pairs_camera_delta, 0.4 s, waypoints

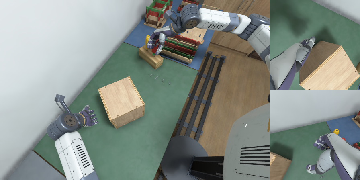R 98 -221 686, -36 77 53, -44 -64 62, 63, tips 15 7 124, 20 86 126, 4 86 126, -12 87 122, -27 88 109. L -160 86 626, 72 -30 63, 53 -35 -77, 29, tips 56 -104 74, 27 -143 97, 4 -153 102, -18 -145 97, -39 -120 88. Base. Camera 773, -3 -47 -88

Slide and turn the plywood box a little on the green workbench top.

R: position x=-22 y=+76 z=-10 rotation rx=-15.3 ry=+8.1 rz=+20.5 grip=-1 thumb thumb_x=+0 thumb_y=+0 thumb_z=+1 index index_x=+0 index_y=+0 index_z=+0 middle middle_x=+0 middle_y=+0 middle_z=+0 ring ring_x=+0 ring_y=+0 ring_z=+0 little little_x=+0 little_y=+0 little_z=+0 | L: position x=-3 y=-7 z=+5 rotation rx=+0.7 ry=+0.7 rz=+2.7 grip=+1 index index_x=+0 index_y=+0 index_z=+0 middle middle_x=+1 middle_y=+0 middle_z=+0 ring ring_x=+0 ring_y=+0 ring_z=+1 little little_x=-1 little_y=-3 little_z=-3 | base forward=+0 left=+0 turn_left=+0.0
